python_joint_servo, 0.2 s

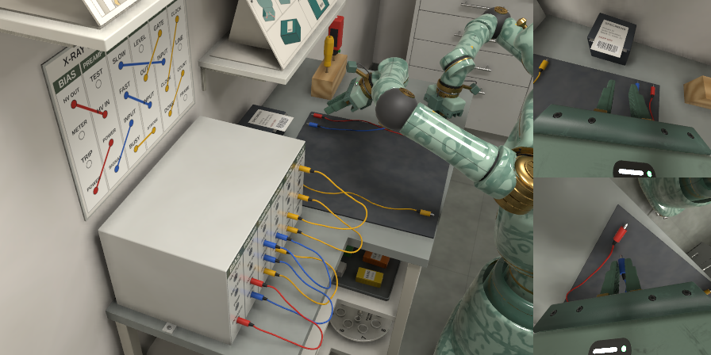R joints 117 36 -92 130 -114 96 3, 409 -86 903, 7 13 -99, -88 48 0, 12. L joints 128 11 -112 91 -147 93 -107, 675 61 966, 74 21 -64, 27 -96 -1, 26. Torso joints 189. Base. Camera 52 1336 1891, 42 -64 -65, -83 -55 0
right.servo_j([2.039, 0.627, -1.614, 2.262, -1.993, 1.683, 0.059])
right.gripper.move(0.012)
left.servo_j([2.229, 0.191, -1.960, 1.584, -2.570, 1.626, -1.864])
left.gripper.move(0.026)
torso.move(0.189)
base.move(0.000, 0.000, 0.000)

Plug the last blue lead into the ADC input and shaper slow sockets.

right.servo_j([2.029, 0.650, -1.603, 2.274, -1.991, 1.658, 0.037])
right.gripper.move(0.000)
left.servo_j([2.161, 0.077, -1.994, 1.395, -2.545, 1.532, -1.853])
